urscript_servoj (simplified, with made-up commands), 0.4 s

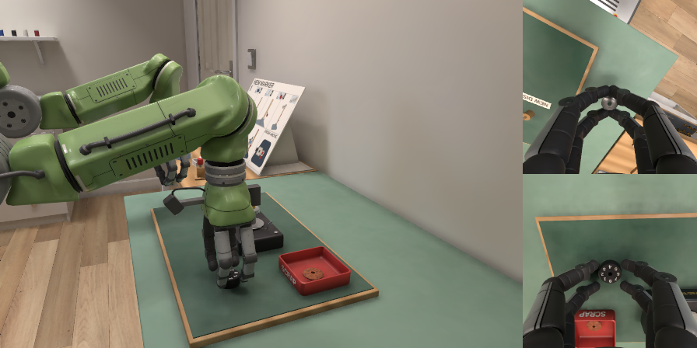R joints -4 -12 29 88 130 134 43, 435 -176 40, 0 -1 -100, -1 100 -1, 31, tips 18 -23 147, 18 24 147, -18 23 146, -18 -24 146. L joints 6 -21 39 90 127 139 57, 407 230 64, 0 0 -100, -44 90 0, 0, tips 19 4 146, 18 -7 146, -18 -7 146, -18 4 146. Torso joints 733. Base. Camera 296 -670 369, 35 88 -32, 93 -37 0
right: servoj([-0.0647, -0.2020, 0.5049, 1.5397, 2.2716, 2.3355, 0.7573])
right: rq_move(192)
right: set_thumb([0.018, -0.023, 0.147])
right: set_index([0.018, 0.024, 0.147])
right: set_middle([-0.018, 0.023, 0.146])
right: set_ring([-0.018, -0.024, 0.146])
left: servoj([0.0987, -0.3677, 0.6828, 1.5783, 2.2145, 2.4245, 0.9975])
left: rq_move(255)
left: set_thumb([0.019, 0.004, 0.146])
left: set_index([0.018, -0.007, 0.146])
left: set_middle([-0.018, -0.007, 0.146])
left: set_ring([-0.018, 0.004, 0.146])
set_torso([0.733])
set_base([0.000, 0.000, 0.0000])

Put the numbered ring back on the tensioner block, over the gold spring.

right: servoj([-0.0667, -0.1953, 0.4763, 1.5389, 2.3031, 2.2893, 0.7907])
right: rq_move(195)
right: set_thumb([0.018, -0.022, 0.147])
right: set_index([0.018, 0.022, 0.147])
right: set_ring([-0.018, -0.022, 0.146])
left: set_thumb([0.019, -0.005, 0.141])
left: set_index([0.018, 0.007, 0.139])
left: set_middle([-0.018, 0.006, 0.140])
left: set_ring([-0.018, -0.010, 0.139])
set_base([0.000, 0.000, 0.0001])
